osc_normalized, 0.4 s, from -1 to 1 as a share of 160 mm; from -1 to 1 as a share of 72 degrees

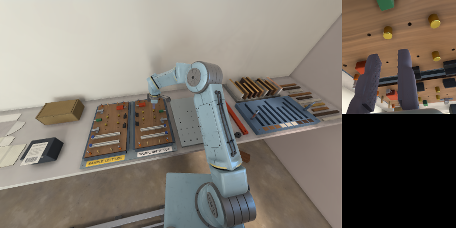R 574 318 81, 0 15 -99, -99 -14 -2, 22. Base. Head 2 49. Camera 18 186 656, 65 2 -76, 3 -100 0

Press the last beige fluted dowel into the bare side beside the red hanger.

[-0.343, -0.586, 0.020, 0.046, 0.008, -0.043, 0.40, 0.000, 0.000, 0.000, 0.000, 0.000]
